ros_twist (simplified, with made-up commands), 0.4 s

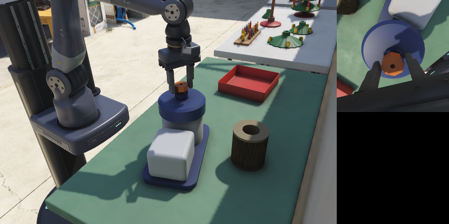R 462 122 209, 0 0 -100, -42 -91 -1, 50. Camera 903 -472 605, -54 64 -55, 79 61 -6

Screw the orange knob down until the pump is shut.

twist: {linear: {x: 0.000, y: 0.000, z: -0.001}, angular: {x: 0.00, y: 0.00, z: 0.52}}
gripper: {position: 0.050}
